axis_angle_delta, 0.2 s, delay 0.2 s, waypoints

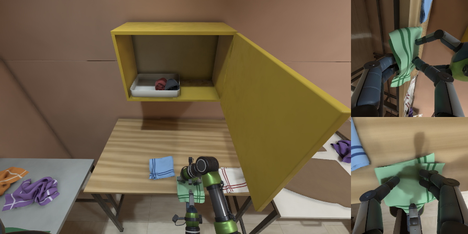R 533 -10 799, 21 -3 -98, 10 -99 5, 40, tips 0 -29 145, 12 28 147, -12 28 146. L 462 -19 792, 95 10 -31, 31 3 95, 23, tips 0 19 145, 12 -21 147, -12 -20 147. Base. Head 7 39. Camera 117 11 1576, 77 10 -63, 13 -99 0

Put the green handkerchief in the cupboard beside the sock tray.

right position: 0.0 0.0 -0.2; rotation: -0.89 0.42 0.16 0.4; gripper: 4.1; thumb: 0.0 -0.1 0.0; index: 0.0 0.0 0.0; middle: 0.0 -0.1 0.0
left position: -0.4 -0.1 -0.2; rotation: 0.27 -0.23 -0.94 0.4; gripper: 1.0; thumb: 0.0 -0.6 0.0; index: 0.0 0.8 0.0; middle: 0.0 0.8 0.0
base: 0.0 0.0 0.0
head: -0.1 -0.2
